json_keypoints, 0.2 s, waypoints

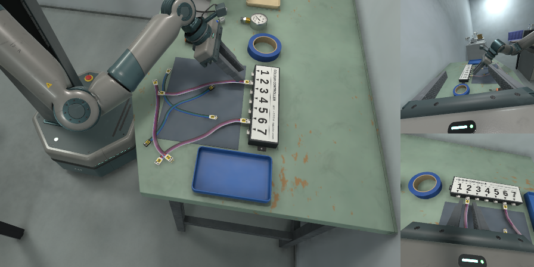R 739 -103 855, 68 4 -73, 6 -100 0, 28. L 684 211 1049, 28 -95 -14, -96 -28 -3, 128. Camera 735 -687 1498, -9 48 -87, 98 21 2
{"right": {"points": [657.2, -107.3, 942.9, 737.3, -78.7, 854.9, 740.3, -126.5, 855.1]}, "left": {"points": [649.5, 324.8, 1066.5, 612.8, 190.1, 1046.8, 754.7, 232.0, 1051.4]}}

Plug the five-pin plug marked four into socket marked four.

{"right": {"points": [673.5, -107.1, 925.0, 753.6, -78.4, 837.0, 756.5, -126.2, 837.1]}, "left": {"points": [649.6, 324.8, 1066.4, 612.9, 190.2, 1046.7, 754.7, 232.1, 1051.4]}}
